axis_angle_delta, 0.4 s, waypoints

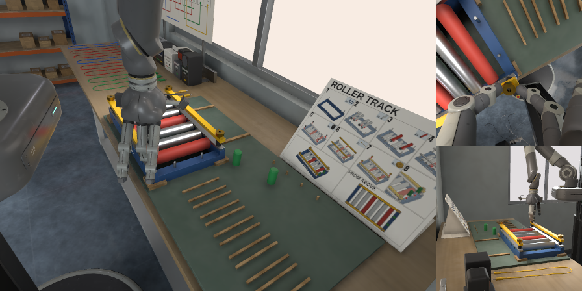R 327 177 945, 0 0 -100, -24 -97 0, 27, tips 0 -26 176, 30 125 157, 0 24 178, -30 125 157. Base. Camera 341 -391 1363, 24 78 -58, 97 -24 8

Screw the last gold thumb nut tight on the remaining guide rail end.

position: 0.1 -0.1 0.0; rotation: 0.00 0.00 -1.00 11.3; gripper: 0.8; thumb: 0.0 1.0 -0.3; index: 0.0 -0.3 0.3; middle: 0.0 -1.3 -0.4; ring: 0.0 -0.5 0.5
base: 0.0 0.0 0.0
